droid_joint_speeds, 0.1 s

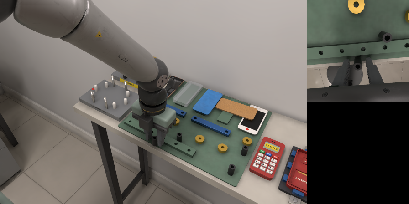R joints 35 31 14 110 -11 40 -14, 483 -193 880, 0 0 -100, 0 -100 0, 32. Torso joints 500. Base. Camera 98 -479 1439, 60 45 -66, 57 -82 -4

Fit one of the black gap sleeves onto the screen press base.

[0.00, 0.00, 0.00, 0.00, 0.00, -0.01, 0.00, 0.91, 0.000, 0.000, 0.000, 0.00]
